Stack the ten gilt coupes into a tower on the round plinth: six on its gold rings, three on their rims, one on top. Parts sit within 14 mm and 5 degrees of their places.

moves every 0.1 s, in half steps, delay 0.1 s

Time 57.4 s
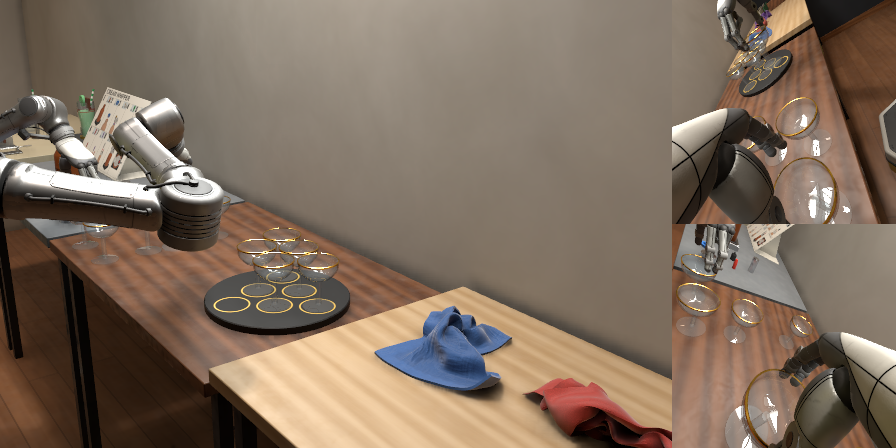C519 R414626653500600500499500600078t511505634i526600636m507599635r489546560e443598546 L335643725500600500415500553100t509507634i526391636m507391635r489457571e239625715

R586472421498472500500t500517500
R584470421498472500500t500517500
R582474421500474500500t500517500
R578480426500476500500t500517500
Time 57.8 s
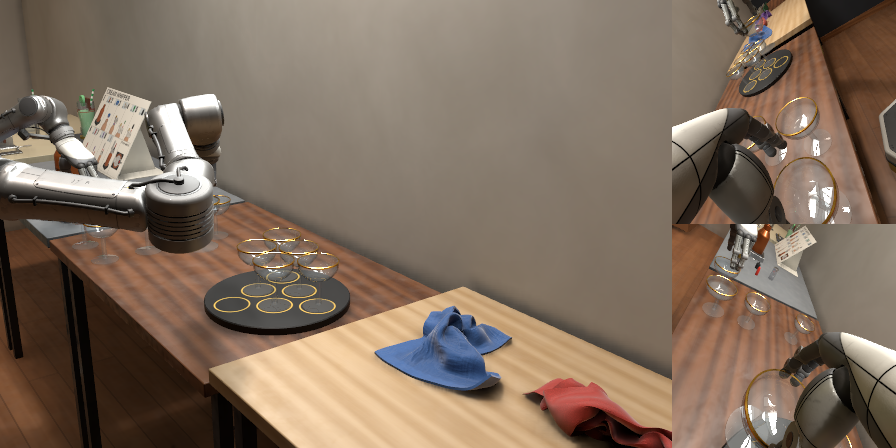C519 R432621636500600500479500598078t511505634i526600636m507599635r489546560e443591527 L335643725500600500415500553100t509507634i526391636m507391635r489457571e239625715

R563514439498478500500t500517500
R545548456498480500500t500517499
R524582476498480500500t500517499
R511596489498482500500t500517499
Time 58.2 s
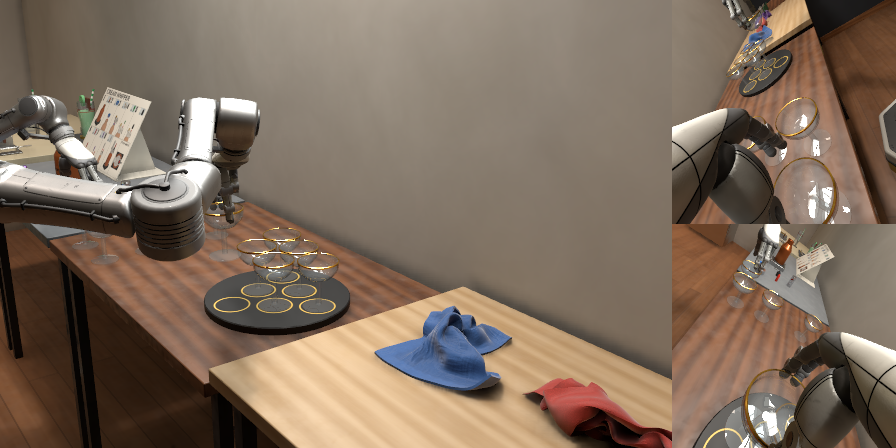C519 R445623624500600501463500593078t511505634i526600636m507599635r489546560e441592518 L335643725500600500415500553100t509507634i526391636m507391635r489457571e239625715

R500588496498486500500t499517500
R498566498500492500500t499517500
R498532498t499517500
Rt499517500
